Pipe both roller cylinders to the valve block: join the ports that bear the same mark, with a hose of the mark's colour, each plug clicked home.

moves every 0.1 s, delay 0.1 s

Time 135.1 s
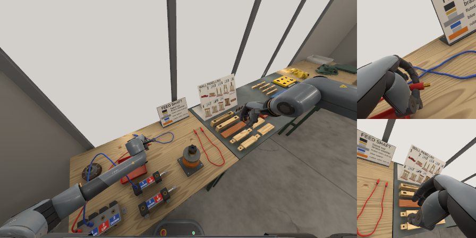C545 R578595342500600500500500600027t517525624i525568624m506569625r485569621e628535244 L449666357517598509547500412002t516468607i525443608m506455563r486457556e401604257

L513477476498517524500t503488495i499512493
L514483474499517524500t504487494i499513492m500500501
L515486472501517524500t504485493i499514491
L515489471502517524500e499497506
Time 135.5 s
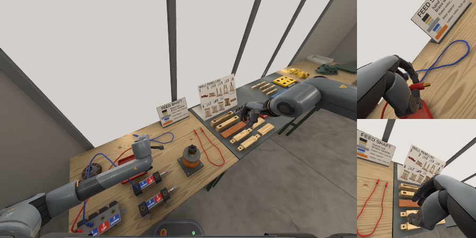C545 R578595342500600500500500600027t517525624i525568624m506569625r485569621e627535244 L453655346484598506523510403002t516468606i525444608m506455563r486457556e398600260

L515492471504517523500e500498506
L515495471505517523500e502500504
L515496470507516523500e504502503
L515497470508516522500
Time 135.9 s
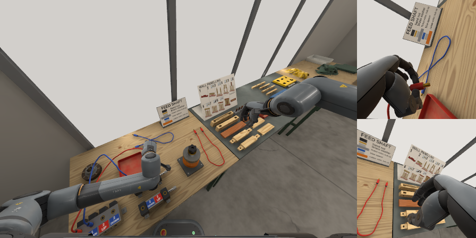C545 R578595342500600500500500600027t517525624i525568624m506569625r485569621e627535244 L459651334453586520492519402002t516467606i525444608m506455564r486457556e398599262

L515499470509516521500
L514499472511517520500
L513500473512517520500
L512500474511514517500
